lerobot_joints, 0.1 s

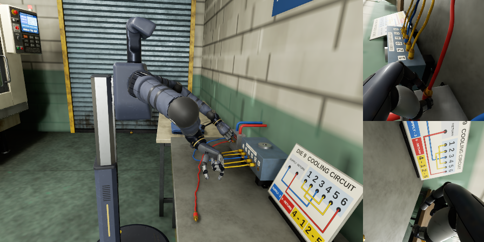R joints 72 75 -117 136 12 -105 77, 326 -439 1014, -22 -67 -71, 95 -31 0, 19, tips 15 23 125, 15 71 125, 7 44 74, -10 40 66, -22 39 59. L joints 75 28 -113 61 -16 20 38, 683 103 943, 66 -12 -74, 19 98 0, 4, tips 17 -34 124, 16 -60 125, 7 -45 63, -10 -43 56, -22 -42 51. Torso joints 847. Base. Camera -15 -1165 1459, 26 93 -27, 97 -26 3
{"right_j1.pos": 71.9, "right_j2.pos": 75.4, "right_j3.pos": -117.1, "right_j4.pos": 136.3, "right_j5.pos": 12.5, "right_j6.pos": -105.2, "right_j7.pos": 77.3, "right_grip.pos": 20, "right_thumb_x.pos": 15.1, "right_thumb_y.pos": 22.8, "right_thumb_z.pos": 124.6, "right_index_x.pos": 15.5, "right_index_y.pos": 71.1, "right_index_z.pos": 125.4, "right_middle_x.pos": 6.5, "right_middle_y.pos": 43.6, "right_middle_z.pos": 74.4, "right_ring_x.pos": -10.3, "right_ring_y.pos": 40.3, "right_ring_z.pos": 65.8, "right_little_x.pos": -21.6, "right_little_y.pos": 39.5, "right_little_z.pos": 59.4, "left_j1.pos": 75.0, "left_j2.pos": 27.8, "left_j3.pos": -112.6, "left_j4.pos": 61.0, "left_j5.pos": -16.1, "left_j6.pos": 20.0, "left_j7.pos": 38.4, "left_grip.pos": 4, "left_thumb_x.pos": 17.3, "left_thumb_y.pos": -33.7, "left_thumb_z.pos": 123.7, "left_index_x.pos": 16.3, "left_index_y.pos": -59.8, "left_index_z.pos": 125.5, "left_middle_x.pos": 6.7, "left_middle_y.pos": -45.3, "left_middle_z.pos": 62.7, "left_ring_x.pos": -10.3, "left_ring_y.pos": -43.0, "left_ring_z.pos": 56.2, "left_little_x.pos": -21.8, "left_little_y.pos": -42.2, "left_little_z.pos": 51.3, "t1.pos": 846.7, "forward.pos": 0.0, "left.pos": 0.0, "turn_left.pos": 0.0}

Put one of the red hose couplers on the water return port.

{"right_j1.pos": 71.9, "right_j2.pos": 75.4, "right_j3.pos": -117.1, "right_j4.pos": 136.3, "right_j5.pos": 12.5, "right_j6.pos": -105.2, "right_j7.pos": 77.3, "right_grip.pos": 20, "right_thumb_x.pos": 15.3, "right_thumb_y.pos": 23.1, "right_thumb_z.pos": 124.4, "right_index_x.pos": 15.4, "right_index_y.pos": 70.8, "right_index_z.pos": 125.5, "right_middle_x.pos": 5.7, "right_middle_y.pos": 43.2, "right_middle_z.pos": 74.2, "right_ring_x.pos": -10.3, "right_ring_y.pos": 40.4, "right_ring_z.pos": 66.0, "right_little_x.pos": -21.4, "right_little_y.pos": 39.4, "right_little_z.pos": 59.6, "left_j1.pos": 75.0, "left_j2.pos": 27.4, "left_j3.pos": -112.5, "left_j4.pos": 59.9, "left_j5.pos": -16.0, "left_j6.pos": 20.6, "left_j7.pos": 38.3, "left_grip.pos": 0, "left_thumb_x.pos": 17.9, "left_thumb_y.pos": -59.7, "left_thumb_z.pos": 112.6, "left_index_x.pos": 21.3, "left_index_y.pos": -30.8, "left_index_z.pos": 110.5, "left_middle_x.pos": 6.7, "left_middle_y.pos": -44.5, "left_middle_z.pos": 63.2, "left_ring_x.pos": -10.6, "left_ring_y.pos": -42.6, "left_ring_z.pos": 55.7, "left_little_x.pos": -21.3, "left_little_y.pos": -41.8, "left_little_z.pos": 51.6, "t1.pos": 846.8, "forward.pos": 0.1, "left.pos": 0.0, "turn_left.pos": 0.0}
